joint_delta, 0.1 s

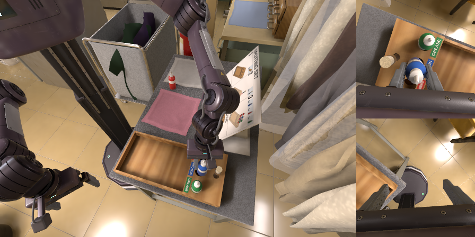R joints -4 -2 -9 104 -16 -101 24, 421 -138 180, 0 0 -100, 0 -100 0, 110. L joints 37 41 -52 72 -58 -28 61, 544 251 124, 22 -14 -97, -55 -83 0, 37. Torso joints 945. Base. Camera 671 108 701, -50 25 -83, 52 85 -6

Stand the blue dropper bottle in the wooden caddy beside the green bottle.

L495500498501507499498495 B500500500
